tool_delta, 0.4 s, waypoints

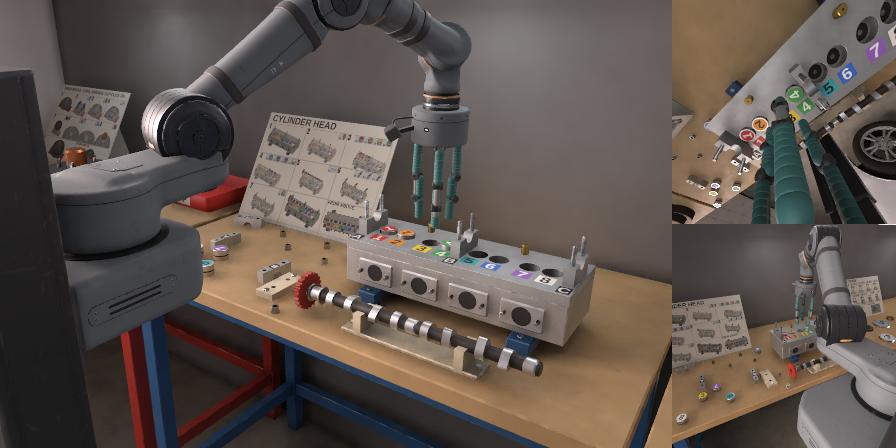R 184 364 1052, 0 100 1, 81 1 -59, 49. Base. Camera 1359, 0 34 94, 100 0 0

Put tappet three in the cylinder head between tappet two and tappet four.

R476397454500499499497 B500500500
